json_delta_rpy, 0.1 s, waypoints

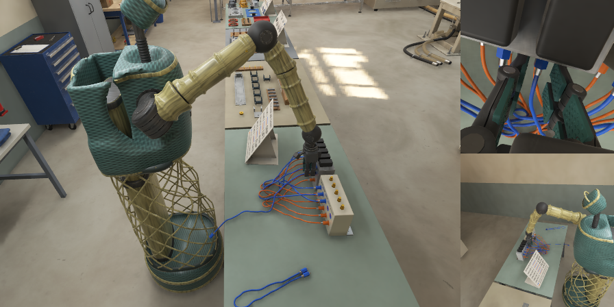R 756 -184 117, 7 -1 -100, -9 -100 1, 28. Base. Camera 307 -1196 1141, 4 76 -65, 99 -10 -5

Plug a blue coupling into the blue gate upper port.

{"arm": {"position": {"x": -18.4, "y": 1.9, "z": 36.4}, "rotation": {"roll": 0.0, "pitch": -0.1, "yaw": -7.1}}, "base": {"forward": -0.1, "left": 0.0, "turn_left": 0.0}}
